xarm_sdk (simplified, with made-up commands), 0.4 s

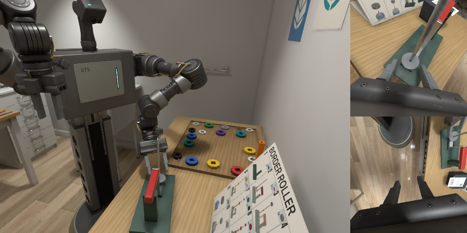R 360 -261 1153, 0 0 -100, 74 67 0, 45. L 498 22 878, 67 -29 -69, -39 -92 0, 59. Camera 992 -359 1377, -66 63 -40, 69 73 1
right.set_servo_cartesian([359.9, -261.2, 1152.9, 180.0, -0.2, 132.4])
right.set_gripper_position(345)
left.set_servo_cartesian([498.5, 22.5, 878.2, 179.9, -46.6, -23.0])
left.set_gripper_position(454)

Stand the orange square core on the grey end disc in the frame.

right.set_servo_cartesian([359.9, -260.5, 1153.0, 180.0, -0.1, 132.4])
left.set_servo_cartesian([515.3, 87.4, 893.0, 179.7, -46.8, -28.5])
left.set_gripper_position(418)
